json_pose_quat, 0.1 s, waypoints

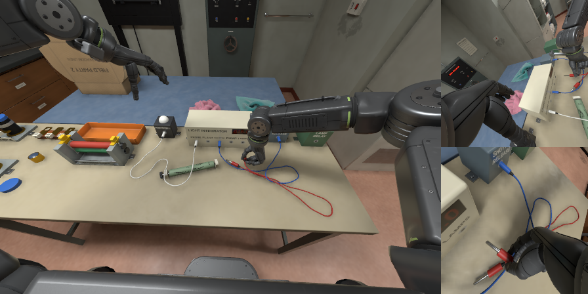R 485 -83 50, 4 57 -82, -12 -82 -57, 8, tips 12 26 104, 19 49 105, 5 45 105, -9 35 47, -18 35 43. L 526 217 316, 4 -8 -100, -78 61 -8, 81, tips 13 10 103, 18 -89 104, 3 -90 105, -11 -90 102, -24 -88 86. Base. Camera 132 4 521, 66 3 -75, 4 -100 0
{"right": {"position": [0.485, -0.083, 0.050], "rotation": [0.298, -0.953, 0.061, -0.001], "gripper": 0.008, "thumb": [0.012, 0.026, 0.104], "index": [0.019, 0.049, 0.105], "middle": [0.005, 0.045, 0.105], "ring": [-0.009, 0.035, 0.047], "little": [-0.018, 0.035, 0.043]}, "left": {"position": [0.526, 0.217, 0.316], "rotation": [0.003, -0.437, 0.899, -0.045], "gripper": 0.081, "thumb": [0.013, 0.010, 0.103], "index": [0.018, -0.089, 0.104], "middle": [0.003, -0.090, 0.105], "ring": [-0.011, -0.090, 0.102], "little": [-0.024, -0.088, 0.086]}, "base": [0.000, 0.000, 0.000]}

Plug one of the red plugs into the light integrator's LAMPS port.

{"right": {"position": [0.487, -0.083, 0.046], "rotation": [0.297, -0.953, 0.065, -0.002], "gripper": 0.000, "thumb": [0.014, 0.042, 0.099], "index": [0.019, 0.042, 0.103], "middle": [0.005, 0.038, 0.102], "ring": [-0.008, 0.035, 0.047], "little": [-0.018, 0.034, 0.044]}, "left": {"position": [0.526, 0.216, 0.316]}}
